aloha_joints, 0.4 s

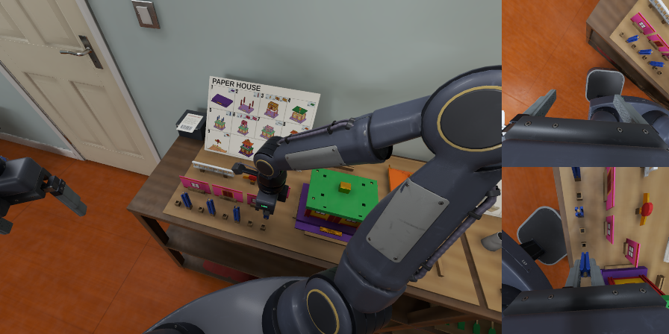R joints -4 16 13 126 -31 48 -18, 336 -159 146, 0 0 -100, 84 -55 0, 15. L joints -17 -8 -8 100 -21 91 9, 324 278 362, 0 0 -100, 0 -100 0, 110. Torso joints 478. Base. Camera 45 -21 726, 60 -18 -78, -29 -96 0
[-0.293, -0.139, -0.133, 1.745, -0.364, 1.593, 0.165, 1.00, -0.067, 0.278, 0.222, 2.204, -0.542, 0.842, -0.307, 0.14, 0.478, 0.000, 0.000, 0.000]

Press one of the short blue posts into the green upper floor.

[-0.293, -0.138, -0.133, 1.745, -0.364, 1.592, 0.164, 1.00, 0.073, 0.042, 0.181, 2.105, -0.406, 1.072, -0.672, 0.00, 0.478, 0.000, 0.000, 0.000]
